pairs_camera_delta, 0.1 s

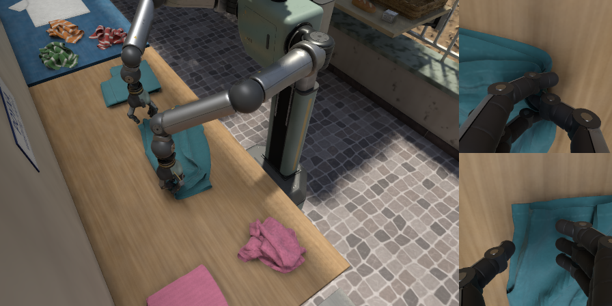R -377 -158 1417, 2 64 77, 83 -44 34, 47, tips 0 -33 145, 23 31 146, 0 31 147, -23 32 147. L -215 127 1223, 1 64 77, -84 43 -34, 0, tips 0 1 140, 23 14 139, 0 -15 148, -23 10 140. Base. Camera 1898, -1 -64 -77

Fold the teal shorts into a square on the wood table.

R: position x=+2 y=+7 z=+11 rotation rx=+0.6 ry=+0.4 rz=-0.3 grip=+2 thumb thumb_x=+0 thumb_y=-1 thumb_z=+0 index index_x=+0 index_y=+1 index_z=+0 middle middle_x=+0 middle_y=+1 middle_z=+0 ring ring_x=+0 ring_y=+1 ring_z=+0 | L: position x=+0 y=+0 z=+0 thumb thumb_x=+0 thumb_y=-19 thumb_z=-14 index index_x=+0 index_y=+0 index_z=+0 middle middle_x=+0 middle_y=+23 middle_z=-10 ring ring_x=+0 ring_y=+3 ring_z=-2 | base forward=+0 left=+0 turn_left=+0.0
